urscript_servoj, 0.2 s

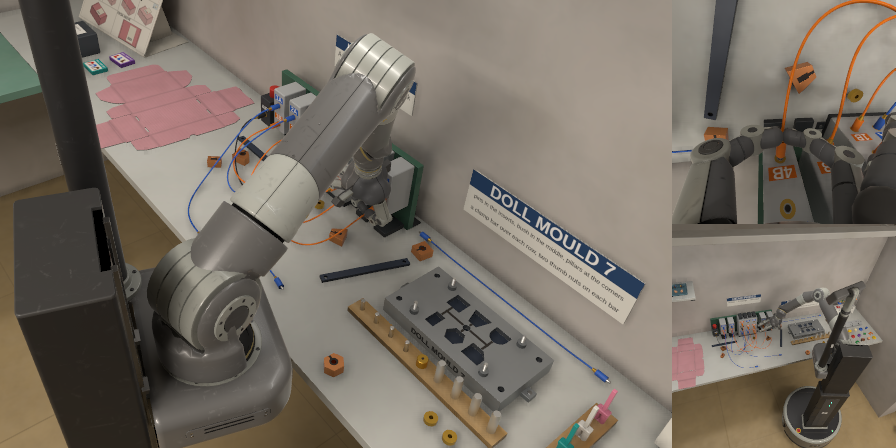R joints -27 55 24 93 -48 25 -40, 525 479 93, 17 25 -95, -34 92 18, 0, tips 0 -13 159, 30 126 156, 0 8 161, -30 126 156. Torso joints 866. Base. Camera -22 -604 1107, 30 69 -66, 94 -35 6
servoj([-0.4715, 0.9643, 0.4143, 1.6244, -0.8295, 0.4395, -0.7059])
rq_move(255)
set_thumb([0.000, -0.013, 0.159])
set_index([0.030, 0.126, 0.156])
set_middle([0.000, 0.008, 0.161])
set_ring([-0.030, 0.126, 0.156])
set_torso([0.866])
set_base([0.000, 0.000, 0.0000])

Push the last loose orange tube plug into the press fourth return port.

servoj([-0.4615, 0.9596, 0.4241, 1.6100, -0.8290, 0.4554, -0.7239])
set_thumb([0.000, -0.002, 0.151])
set_index([0.030, 0.126, 0.155])
set_middle([0.000, -0.011, 0.149])
set_base([0.000, 0.000, -0.0001])
